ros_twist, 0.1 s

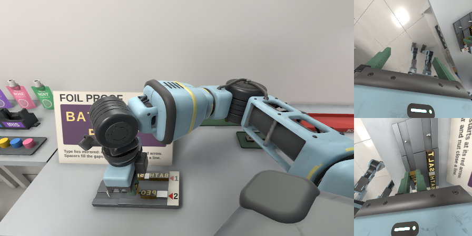R 440 -112 867, -1 1 -100, 74 -67 -1, 16. L 380 209 1106, -1 0 -100, 0 -100 0, 110. Base. Head -40 38. Camera 202 -56 1254, 60 -51 -61, -64 -76 0

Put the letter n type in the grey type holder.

right_twist: {linear: {x: -0.005, y: -0.005, z: -0.042}, angular: {x: 0.00, y: 0.00, z: 0.00}}
right_gripper: {position: 0.000}
left_twist: {linear: {x: 0.000, y: 0.000, z: 0.000}, angular: {x: 0.00, y: 0.00, z: 0.00}}
left_gripper: {position: 0.110}
cmd_vel: {linear: {x: 0.000, y: 0.000}, angular: {z: 0.00}}
head: {pan: 0.00, tilt: 0.00}
